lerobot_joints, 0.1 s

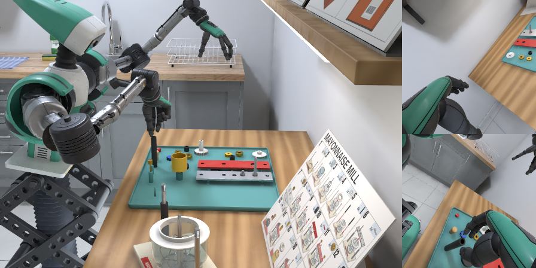R joints 100 60 -74 133 105 -65 -6, 348 -51 137, -1 0 -100, 17 99 0, 26, tips 15 26 125, 24 67 126, 7 67 125, -10 41 66, -21 39 60. L joints 96 66 -41 86 85 -97 -3, 529 395 293, 0 1 -100, -94 34 1, 96, tips 15 12 123, 21 -106 124, 4 -106 125, -13 -107 122, -28 -104 102. Torso joints 199. Base. Camera 575 -1439 640, -5 94 -35, 100 5 0
{"right_j1.pos": 99.9, "right_j2.pos": 59.5, "right_j3.pos": -73.8, "right_j4.pos": 133.1, "right_j5.pos": 105.1, "right_j6.pos": -64.8, "right_j7.pos": -6.2, "right_grip.pos": 27, "right_thumb_x.pos": 14.6, "right_thumb_y.pos": 26.4, "right_thumb_z.pos": 124.6, "right_index_x.pos": 23.6, "right_index_y.pos": 67.1, "right_index_z.pos": 125.6, "right_middle_x.pos": 6.5, "right_middle_y.pos": 67.0, "right_middle_z.pos": 125.4, "right_ring_x.pos": -9.8, "right_ring_y.pos": 40.7, "right_ring_z.pos": 66.3, "right_little_x.pos": -21.0, "right_little_y.pos": 39.1, "right_little_z.pos": 59.7, "left_j1.pos": 95.6, "left_j2.pos": 66.2, "left_j3.pos": -41.4, "left_j4.pos": 85.7, "left_j5.pos": 85.3, "left_j6.pos": -97.3, "left_j7.pos": -3.2, "left_grip.pos": 100, "left_thumb_x.pos": 15.1, "left_thumb_y.pos": 12.0, "left_thumb_z.pos": 123.1, "left_index_x.pos": 21.1, "left_index_y.pos": -105.7, "left_index_z.pos": 124.2, "left_middle_x.pos": 4.0, "left_middle_y.pos": -106.2, "left_middle_z.pos": 125.3, "left_ring_x.pos": -12.5, "left_ring_y.pos": -106.9, "left_ring_z.pos": 121.5, "left_little_x.pos": -28.1, "left_little_y.pos": -104.4, "left_little_z.pos": 102.2, "t1.pos": 199.3, "forward.pos": 0.0, "left.pos": 0.0, "turn_left.pos": 0.0}

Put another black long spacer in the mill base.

{"right_j1.pos": 99.7, "right_j2.pos": 59.1, "right_j3.pos": -73.9, "right_j4.pos": 133.2, "right_j5.pos": 104.4, "right_j6.pos": -64.3, "right_j7.pos": -5.6, "right_grip.pos": 27, "right_thumb_x.pos": 14.8, "right_thumb_y.pos": 26.3, "right_thumb_z.pos": 124.6, "right_index_x.pos": 23.6, "right_index_y.pos": 67.1, "right_index_z.pos": 125.6, "right_middle_x.pos": 6.5, "right_middle_y.pos": 67.0, "right_middle_z.pos": 125.3, "right_ring_x.pos": -9.8, "right_ring_y.pos": 40.7, "right_ring_z.pos": 66.3, "right_little_x.pos": -21.6, "right_little_y.pos": 39.1, "right_little_z.pos": 59.7, "left_j1.pos": 95.6, "left_j2.pos": 66.2, "left_j3.pos": -41.3, "left_j4.pos": 85.7, "left_j5.pos": 85.3, "left_j6.pos": -97.3, "left_j7.pos": -3.1, "left_grip.pos": 100, "left_thumb_x.pos": 15.1, "left_thumb_y.pos": 12.0, "left_thumb_z.pos": 123.1, "left_index_x.pos": 21.1, "left_index_y.pos": -105.7, "left_index_z.pos": 124.2, "left_middle_x.pos": 4.0, "left_middle_y.pos": -106.2, "left_middle_z.pos": 125.3, "left_ring_x.pos": -12.5, "left_ring_y.pos": -106.9, "left_ring_z.pos": 121.5, "left_little_x.pos": -28.1, "left_little_y.pos": -104.4, "left_little_z.pos": 102.2, "t1.pos": 199.3, "forward.pos": 0.0, "left.pos": 0.0, "turn_left.pos": 0.0}
